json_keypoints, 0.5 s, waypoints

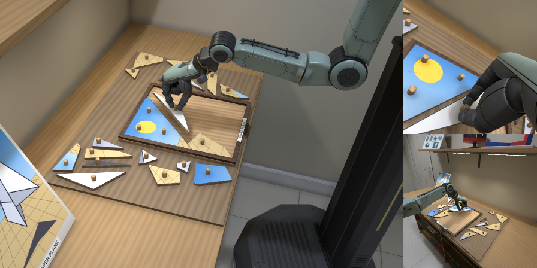R 559 -119 77, 0 0 -100, 87 -49 0, 0, tips 20 42 149, 22 69 150, 8 53 80, -14 50 72. Base. Camera 625 994 895, -11 -76 -64, -99 7 8
{"arm": {"points": [559.0, -119.3, 196.6, 550.2, -114.0, 76.6, 567.6, -123.8, 76.5], "thumb": [19.5, 42.0, 148.9], "index": [21.6, 69.0, 150.3], "middle": [8.4, 52.9, 80.2], "ring": [-13.6, 49.6, 71.6]}, "base": [0.0, 0.0, 0.000]}

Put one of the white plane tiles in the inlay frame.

{"arm": {"points": [561.0, -115.7, 171.9, 552.3, -110.5, 51.9, 570.0, -120.6, 51.9], "thumb": [20.3, 47.9, 147.5], "index": [22.5, 62.7, 148.5], "middle": [8.4, 52.9, 80.0], "ring": [-13.6, 49.7, 71.5]}}
